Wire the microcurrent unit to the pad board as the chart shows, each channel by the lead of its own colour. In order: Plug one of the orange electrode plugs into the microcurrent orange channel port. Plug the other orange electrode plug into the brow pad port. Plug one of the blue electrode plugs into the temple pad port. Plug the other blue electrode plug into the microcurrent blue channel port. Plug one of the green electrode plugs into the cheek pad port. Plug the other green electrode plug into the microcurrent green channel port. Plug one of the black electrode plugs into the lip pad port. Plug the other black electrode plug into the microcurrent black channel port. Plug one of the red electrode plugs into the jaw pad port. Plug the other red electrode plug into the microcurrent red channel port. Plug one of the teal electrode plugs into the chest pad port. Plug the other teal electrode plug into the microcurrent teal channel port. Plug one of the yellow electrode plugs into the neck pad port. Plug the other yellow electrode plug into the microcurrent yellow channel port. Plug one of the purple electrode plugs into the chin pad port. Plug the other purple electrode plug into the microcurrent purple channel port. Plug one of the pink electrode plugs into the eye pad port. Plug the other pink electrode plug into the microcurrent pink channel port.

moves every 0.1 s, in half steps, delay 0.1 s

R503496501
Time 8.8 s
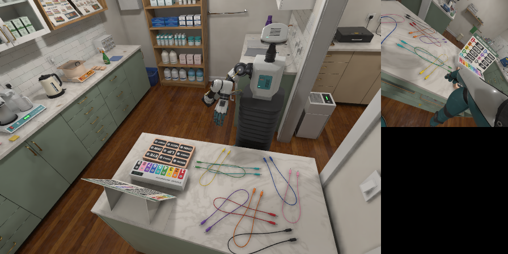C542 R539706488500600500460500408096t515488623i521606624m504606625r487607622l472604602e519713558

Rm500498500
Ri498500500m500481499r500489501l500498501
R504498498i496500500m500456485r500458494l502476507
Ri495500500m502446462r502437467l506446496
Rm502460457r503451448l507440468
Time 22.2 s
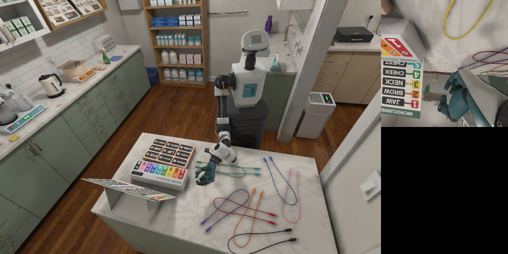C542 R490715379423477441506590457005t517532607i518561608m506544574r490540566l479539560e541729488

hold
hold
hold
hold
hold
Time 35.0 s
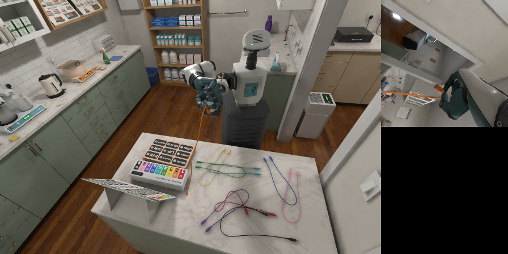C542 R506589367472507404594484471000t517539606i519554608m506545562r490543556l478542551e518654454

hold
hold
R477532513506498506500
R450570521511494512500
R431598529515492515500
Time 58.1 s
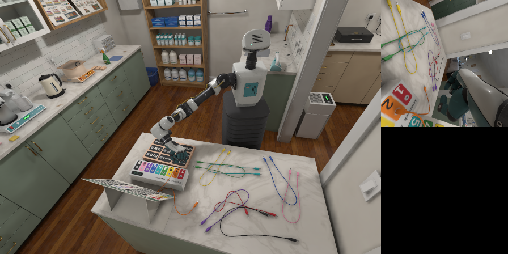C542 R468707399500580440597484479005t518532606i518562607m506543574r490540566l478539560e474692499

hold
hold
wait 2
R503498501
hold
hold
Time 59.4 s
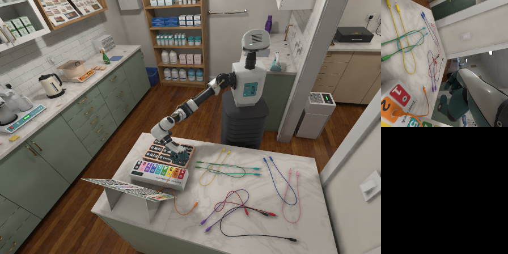C542 R468707396502580440597484483005t518532606i518562607m506543574r490540566l478539560e471692497

B487466534
B486463538
B486461539
B486461539
B487464537
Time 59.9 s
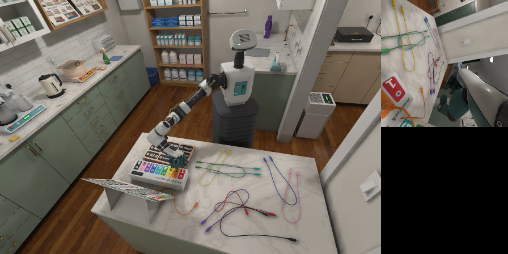C542 R468707389509580441599484494005t518532606i518562607m506543574r490540566l478539560e458692488

B488468533
B490474527
B492481520
B495489511
B497494505
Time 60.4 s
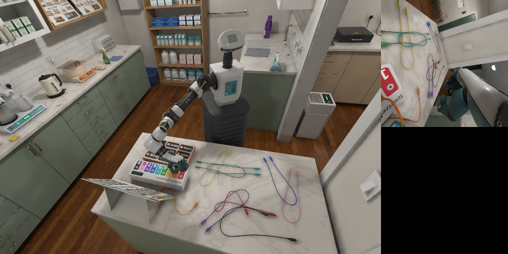C542 R469707383515580442599484504005t518532606i518562607m506543574r490540566l478539560e450692482

B497495506
B492490513
B487482521
B483476528
B480471533
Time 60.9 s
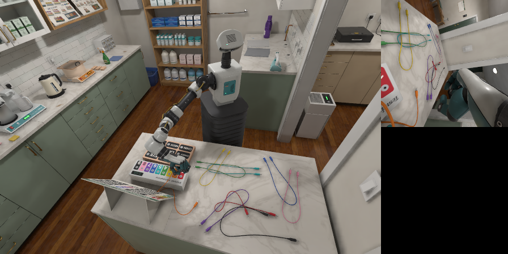C542 R471707381518580443598485509005t518532606i518562608m506543574r490540566l478539560e446692479

B477468538
B476467540
B477468539
B478468537
B480472533
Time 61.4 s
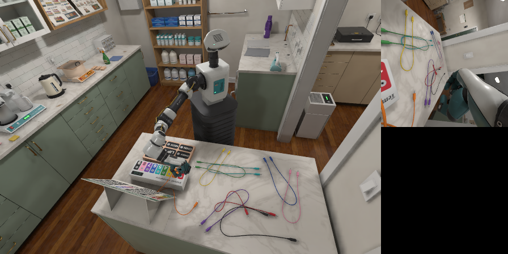C542 R474707379525580446596484522005t518532606i518562607m506543574r490540566l478539560e437692472

B483476528
B487482522
B492489514
hold
hold
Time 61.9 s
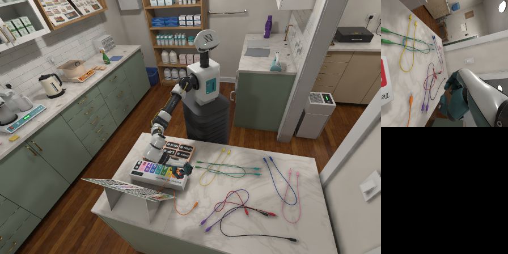C542 R477707377530580448594484530005t518532606i518562607m506543574r490540566l478539560e433692468

hold
hold
hold
hold
hold
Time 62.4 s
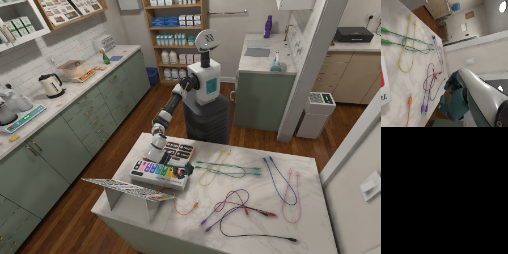C542 R477707377530580448594484530005t518532606i518562607m506543574r490540566l478539560e434692468

hold
hold
R509504491504506498500
R515512478508512498500
R528526464514522497500
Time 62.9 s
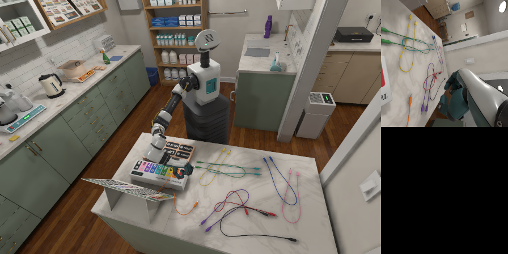C542 R478708376529581448595483527005t518532606i518562607m506543574r490540566l478539560e437693467

R538532456517528498500
R544538455521532500500
R543538458522532502500
R538540465522532502500
R534542470520534503500
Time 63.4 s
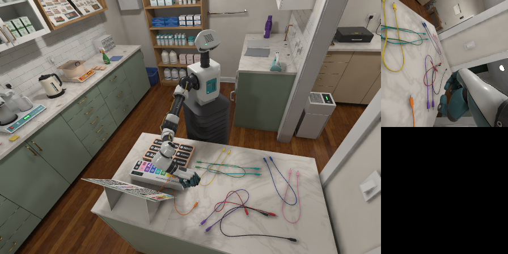C542 R486717366519588457598480502005t518532606i518562607m506543574r490540566l478539560e454696460

R526542477519534505500
R520542478518534508500
R512542480515534510500
R504544482513536511500
R492544486510536510500
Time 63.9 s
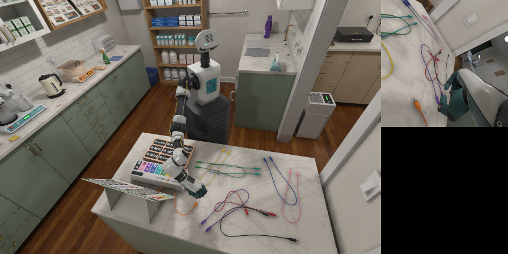C542 R490730359502595469594488470005t518532606i518562607m506543574r490540566l478539560e466697458

R480544488509536511500
R469546490505536513500
R463544491502536512500
R465536494500530512500
R469526497500522509500
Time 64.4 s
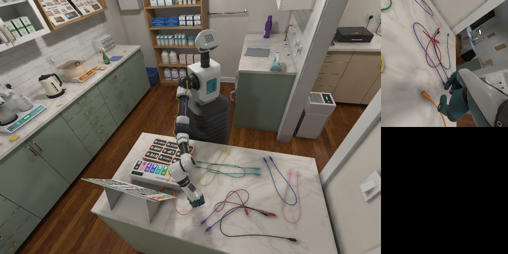C542 R484740356487596475584497445005t518532606i518562607m506543574r490540566l478539560e470700459

R478514501499514507500
R487506501497508504500
R495500503498504501500
hold
hold
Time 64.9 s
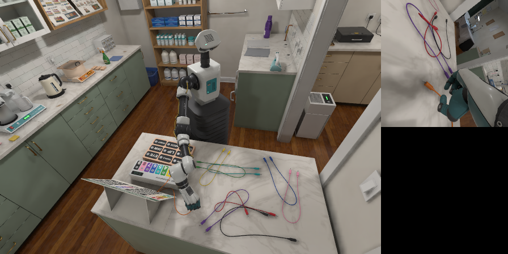C542 R479744355481595476578500438005t518532606i518562607m506543574r490540566l478539560e470701460

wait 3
R500494504
hold
R500494504
hold
hold
R514510508498496501500
R525526512498492501500
R525540512
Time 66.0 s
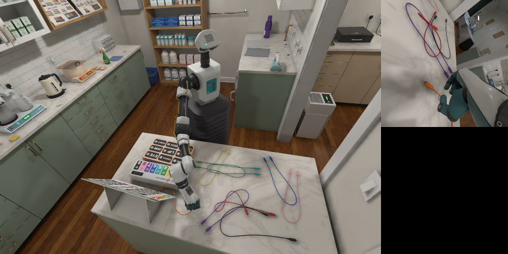C542 R480745356481595475579500439005t518532606i518562607m506543574r490540566l478539560e470703461

R511536508
R503522505
hold
R500496504500500500500
hold
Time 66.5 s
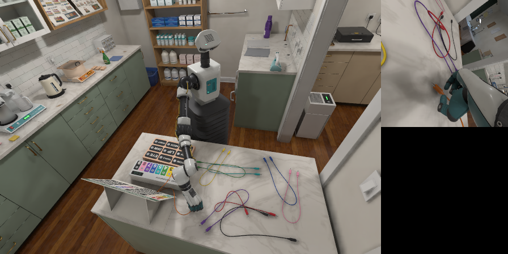C542 R483752357481595475580500440005t518532606i518562607m506543574r490540566l478539560e472704461

hold
R502498504
R502504504
R502508504
R502508504
R502508504
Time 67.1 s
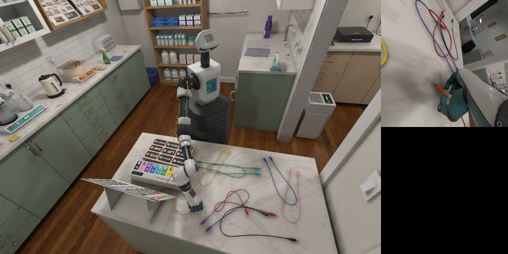C542 R483753357481595475580500440005t518532606i518562607m506543574r490540566l478539560e472703461

R502508504
R500496504
Ri500500501
hold
hold
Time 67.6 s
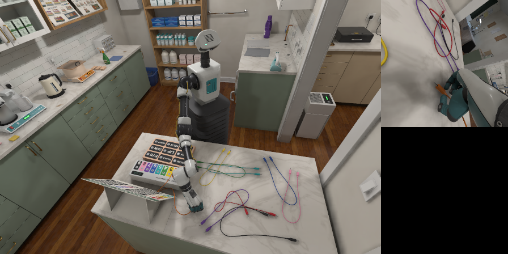C542 R483754357482595475580500441005t517532606i518562607m506543574r490540566l478539560e472703461

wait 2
Rt500501500i500499501
Rt500505500i500495500
hold
Ri501495500
Ri501495500
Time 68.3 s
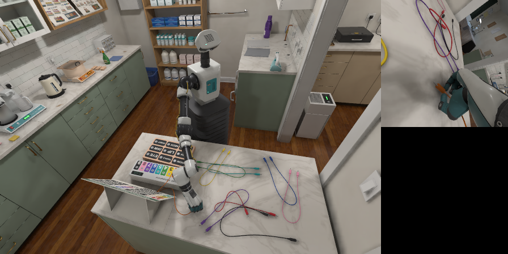C542 R483754357481595475580500440000t517537607i518557608m506543574r490540566l478539560e472703461

Rt500499500i500500501
Rt500501498i500497498m500500499l501501499
Rt501507495i501493495m500500497r500500497l501500497
Rt502510493i502490493l501500497
Rt502509495i502492495m500500497r500500497l501500497
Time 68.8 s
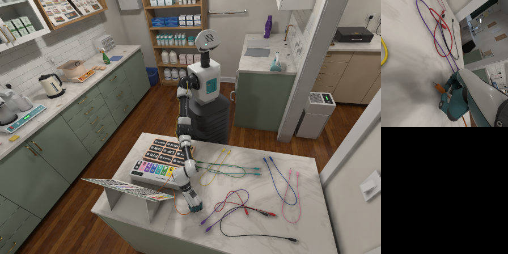C542 R483754357481595475580500440000t518538604i519554606m507543571r490540563l479539557e472703461

R502496504i502492496m500500497r500500497l501500497
Rt500504499i500495498m500500497r500500497
R500500504t500502500i499496499m500500497r500500497l500500498
Rt500504499i499495498m500500497r500500497l500500498
Rt501504499i501496499m500500497l500500498
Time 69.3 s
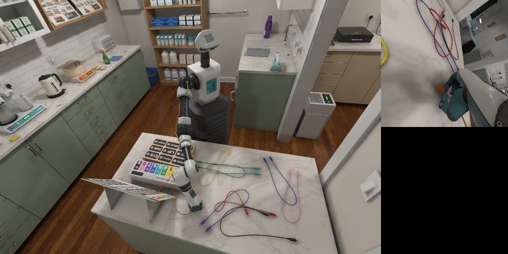C542 R483754357482595475580500441000t517538605i519554607m507544566r491539559l479539553e472703461

Rt501505498i501494498m500500497r499501498l500501498
R500498504t501507497i501493497m500501498
Rt501508496i501492496m500501498l500501499
Rt502510496i502491495m500501499r500502499l500501499
Rt502511495i502490494
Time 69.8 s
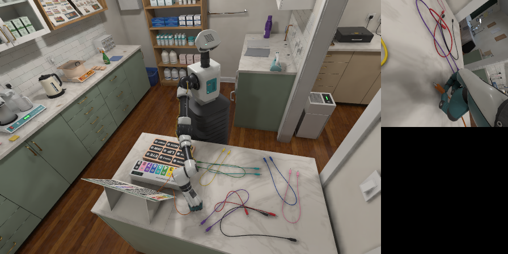C542 R483754357482595475580500440000t517538605i519553607m507545563r490541557l478541552e472703461

Ri502489494l500501499
Rt502511494r500502499
R500492504
R500474504
R500450504
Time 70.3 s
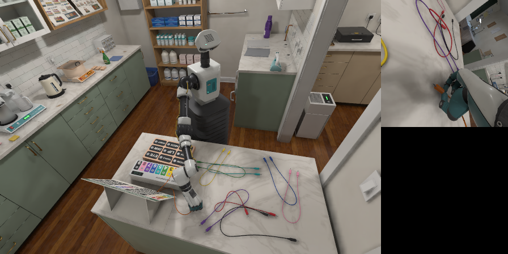C542 R483753357481595475580500440000t517539605i520553608m507545563r490543556l478542551e472703461

R498416513500506500500t501508496i500492495
R496398525503512501500t501505498i500494497m500500499
R488394541502520504500
R480404555501524506500t501506497i501493496
R467416568497530511500t502508496i502492495
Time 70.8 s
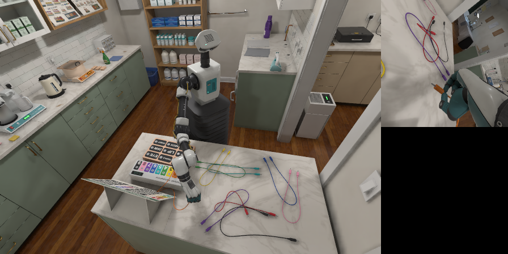C542 R480730365476595478572502430000t517538606i519553608m507545562r490543556l478542551e465707464

R459426575493534513500t502509495i502491494m500500501
R456436577488534516500t502510494i502489493
R456446577483532519500t502512494i501488493
R458452581480530522500i501488492
R460458581479528523500t502512493
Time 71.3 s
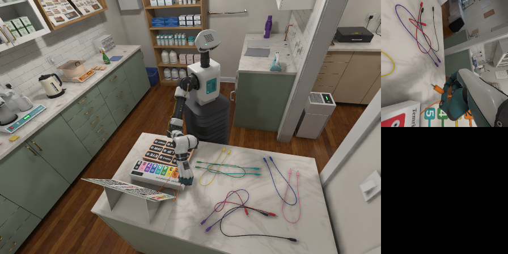C542 R468717382457587475551500414000t517538606i519553608m507545563r490543556l478542551e452715475

R465464586476524522500
R468470591474522523500
R468480600475522525500
R467490605478524526500
R463510607485526522500
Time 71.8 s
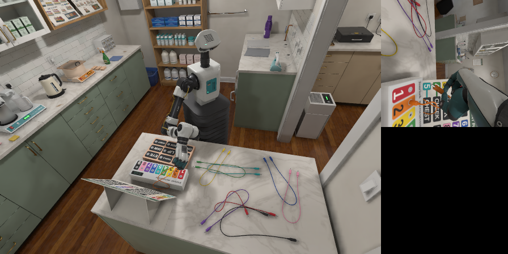C542 R460712402439572468537491408000t517538606i519553608m507545563r490543556l478542551e440722490

R461528604492528518500
R456548595500530516500
R456562586505532513500
R455572580510534510500
R457574572512534509500
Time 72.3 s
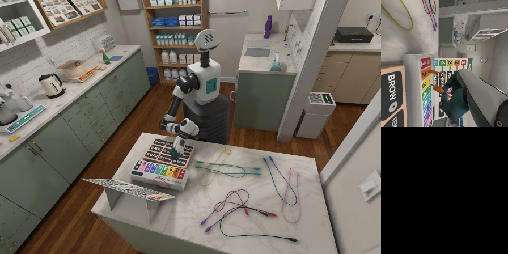C542 R448725426424564486513494401000t517538606i519553608m507545563r490543556l478542551e435727508

R465562556512528509500
R475548541510522506500
R487528526506514503500t502511494i502489493
R494514515504508503500t502508496i502492495m500500499
R498504505t501506497i501494496
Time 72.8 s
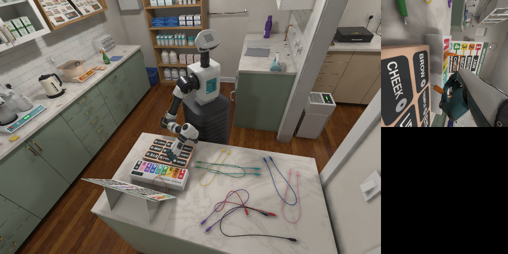C542 R443733434421561500499499400000t517538606i521553608m507545563r490543556l478542551e436730516

R501500502
hold
hold
hold
hold
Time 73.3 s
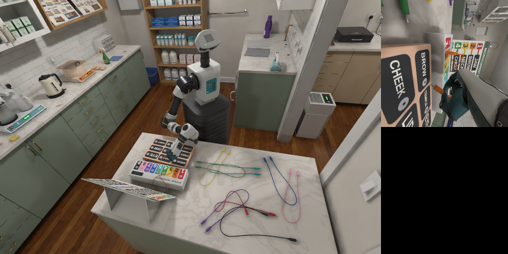C542 R443734434421561501499500400000t517538606i519553608m507545562r490543556l478542551e436730516

R504498500
R505500497
hold
hold
hold
R506500499501500513500
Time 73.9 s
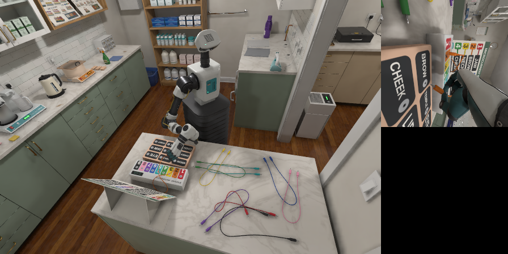C542 R443734434421561501499500400000t517538606i519553608m507545562r490543556l478542551e437731516

R509504500501500527500
R512508500502500529500i501493496m500500501
R509506500500500521500
R502506499500500512500
R496508497
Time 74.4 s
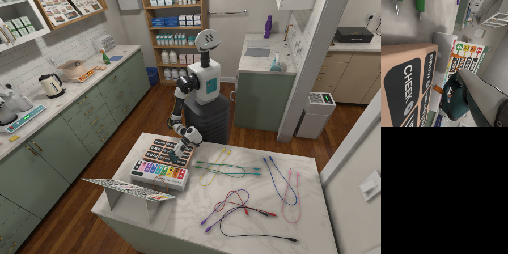C542 R444736433412547501498500400000t517538606i519553608m507545563r490543556l478542551e448736520

R494510497
R494510497
R497506499
R500504500
hold
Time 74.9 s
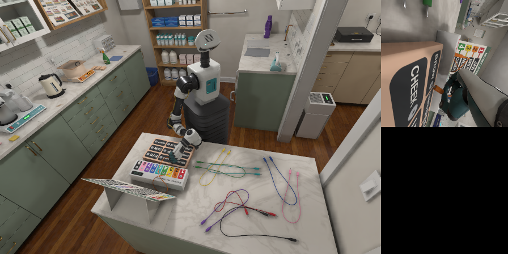C542 R442738433411547501499500400000t516538606i519553609m507545563r490543556l478542551e446736520

hold
hold
hold
hold
hold
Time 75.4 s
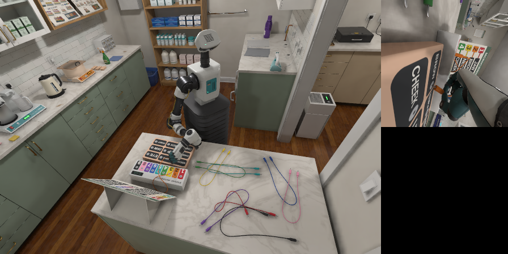C542 R442738433412547501499500400000t516538606i519553609m507545563r490543556l478542551e446735520

Rt502508496i502492494
Rt502507497i502493495
Rt502506497i501493496
hold
hold
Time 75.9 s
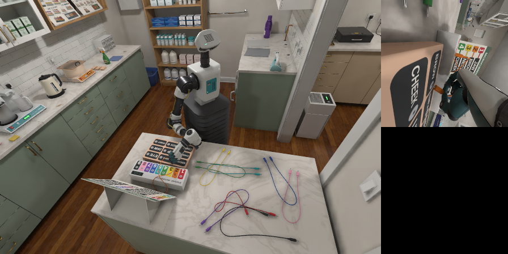C542 R442738433412547501499500400000t516538606i519554609m507545563r490543556l478542551e446735520

Rt502508496i502491494
Rt502510495i502490493
Rt503511494i503489493
hold
hold
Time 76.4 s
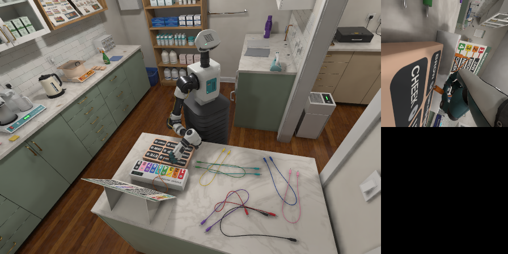C542 R442738433412547501499500400000t516539606i519553609m507545563r490543556l478542551e446735520

Rt503512494i503488492
Rt503513493i503487491
hold
Rt504513492i503486490
Rt504512493i503487491
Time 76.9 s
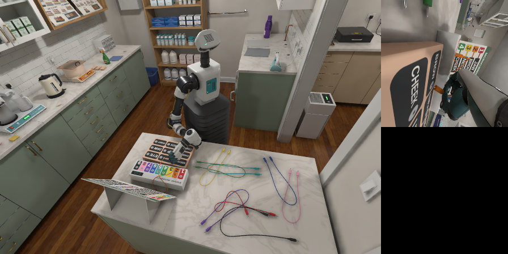C542 R442738433412547501499500400000t516539606i519553609m507545563r490543556l478542551e446735520

Rt504512493i503486491
hold
Ri503486490
Rt503513492
hold
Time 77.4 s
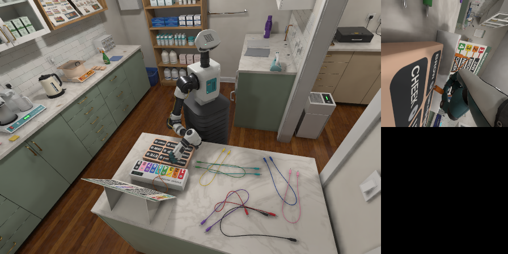C542 R442738433412547501498500400000t516539607i519553609m507545563r490543556l478542551e446735520

hold
hold
hold
hold
hold
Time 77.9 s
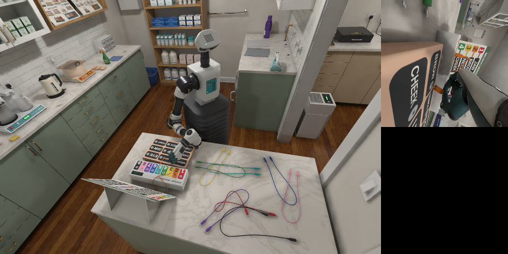C542 R442738433412547501498500400000t515539606i519553609m507545563r490543556l478542551e446735520

hold
hold
hold
hold
hold
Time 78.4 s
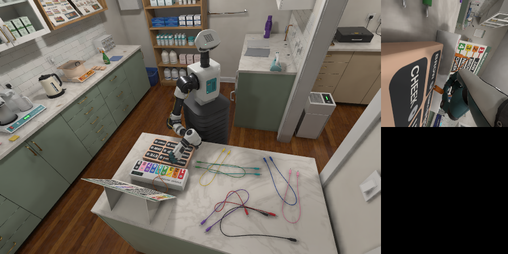C542 R442738433412547501498500400000t515539606i519553609m507545563r490543556l478542551e446735520

hold
hold
hold
hold
hold
